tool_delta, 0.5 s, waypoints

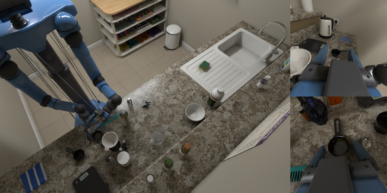R -420 1183 392, 45 64 -62, -81 0 -58, 90. L -383 975 380, -67 18 -72, -73 0 68, 66. Base. Camera 1215, -4 86 52, 100 4 0

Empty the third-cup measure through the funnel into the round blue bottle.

R501499512500500500500 L500500500
